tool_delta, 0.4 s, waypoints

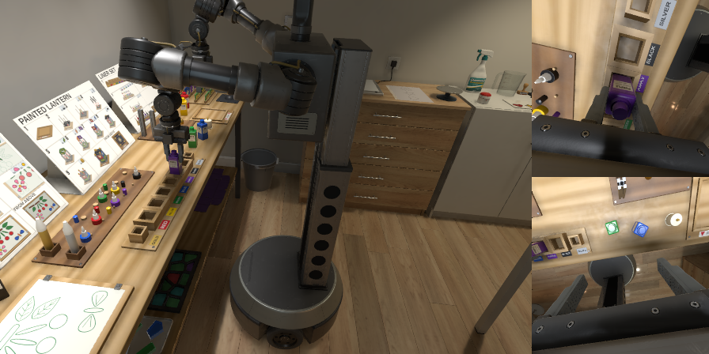R -238 399 1296, 0 100 0, 5 0 100, 110. L -299 582 1010, 0 100 0, 99 0 -11, 35. Base. Camera 668, 3 54 84, 100 -5 0

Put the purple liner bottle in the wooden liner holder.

R500501500 L500500522501500500488 B500500500
